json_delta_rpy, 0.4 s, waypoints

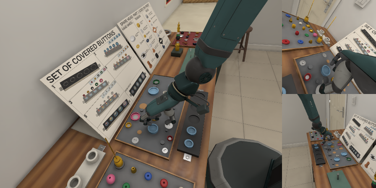R 443 417 42, 0 5 -100, 73 69 3, 28, tips 17 17 107, 16 77 108, 6 44 74. Camera 253 643 474, 55 -49 -68, -74 -67 -12

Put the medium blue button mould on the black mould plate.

{"arm": {"position": {"x": 16.5, "y": 11.5, "z": -9.7}, "rotation": {"roll": 1.2, "pitch": 1.7, "yaw": -2.9}, "grip": 0.29, "thumb": {"thumb_x": -0.1, "thumb_y": -0.5, "thumb_z": -0.3}, "index": {"index_x": 0.0, "index_y": 0.1, "index_z": 0.0}, "middle": {"middle_x": 0.0, "middle_y": 0.0, "middle_z": 0.1}}}
